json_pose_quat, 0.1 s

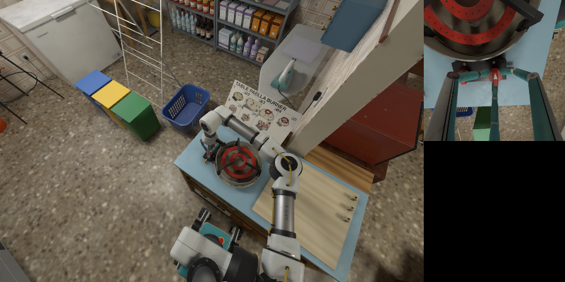R 473 241 879, -4 0 -100, -80 61 3, 26, tips 0 -18 198, 18 11 199, -16 11 199. Base. Camera 108 29 1799, 42 22 -88, 47 -88 0
{"arm": {"position": [0.473, 0.241, 0.879], "rotation": [0.016, 0.444, -0.896, -0.010], "gripper": 0.026, "thumb": [0.000, -0.018, 0.198], "index": [0.018, 0.011, 0.199], "middle": [-0.016, 0.011, 0.199]}, "base": [0.000, 0.000, 0.000]}

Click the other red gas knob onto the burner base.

{"arm": {"position": [0.473, 0.242, 0.871], "rotation": [0.017, 0.443, -0.896, -0.010], "gripper": 0.011, "thumb": [0.001, 0.003, 0.191], "index": [-0.020, -0.008, 0.181], "middle": [0.017, -0.006, 0.184]}}
